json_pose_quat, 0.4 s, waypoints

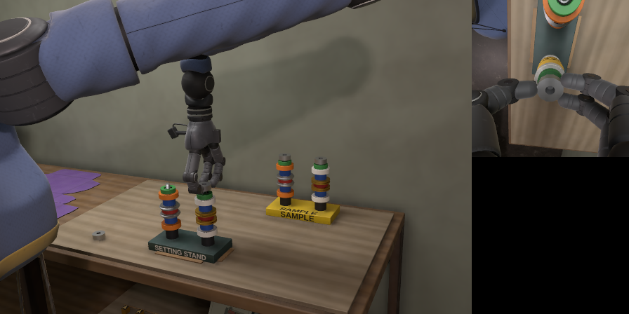R 543 -285 188, -1 0 -100, 100 1 -1, 27, tips 0 -28 159, 15 22 160, -15 22 159. Base. Camera -484 -818 612, 88 38 -29, 38 -92 -5
{"arm": {"position": [0.543, -0.285, 0.188], "rotation": [0.003, -0.703, -0.712, 0.001], "gripper": 0.027, "thumb": [0.000, -0.028, 0.159], "index": [0.015, 0.022, 0.160], "middle": [-0.015, 0.022, 0.159]}, "base": [0.000, 0.000, 0.000]}

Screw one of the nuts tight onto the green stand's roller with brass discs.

{"arm": {"position": [0.542, -0.285, 0.187], "rotation": [0.004, -0.555, -0.832, 0.001], "gripper": 0.036, "thumb": [0.000, -0.032, 0.159], "index": [0.015, 0.028, 0.160], "middle": [-0.015, 0.028, 0.159]}}
